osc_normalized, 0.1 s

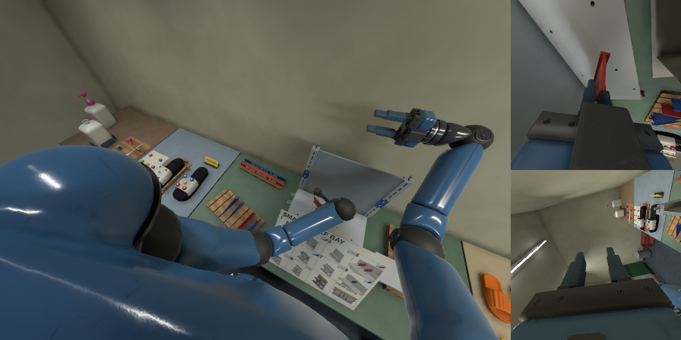R 651 -76 611, -7 100 -5, -5 -5 -100, 40. L 557 -70 185, 41 16 -90, -78 58 -25, 7. Base. Camera 97 36 926, 54 29 -79, 48 -88 0

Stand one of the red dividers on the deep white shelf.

[0.000, 0.000, 0.000, 0.000, 0.000, 0.000, 0.16, 0.009, -0.047, -0.005, 0.031, -0.003, -0.105, 0.99, 0.000, 0.000, 0.000]
